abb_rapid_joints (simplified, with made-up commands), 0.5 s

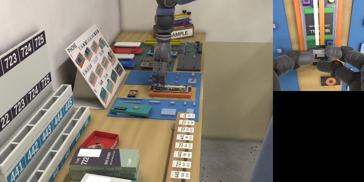R joints 115 42 -122 99 -69 16 26, 806 -304 49, 3 5 -100, -48 88 3, 11, tips 0 -19 158, 15 20 161, -15 8 159. Torso joints 549. Camera -144 774 657, 65 -64 -41, -71 -70 -4
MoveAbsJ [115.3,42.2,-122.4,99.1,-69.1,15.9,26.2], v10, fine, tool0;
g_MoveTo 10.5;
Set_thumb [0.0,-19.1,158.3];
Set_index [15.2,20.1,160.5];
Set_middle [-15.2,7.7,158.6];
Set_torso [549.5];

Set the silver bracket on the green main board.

MoveAbsJ [114.4,42.6,-122.5,99.7,-69.1,15.3,26.2], v40, fine, tool0;
g_MoveTo 0.0;
Set_thumb [0.0,-16.5,156.9];
Set_index [15.2,16.8,158.6];
Set_middle [-15.2,8.0,158.1];
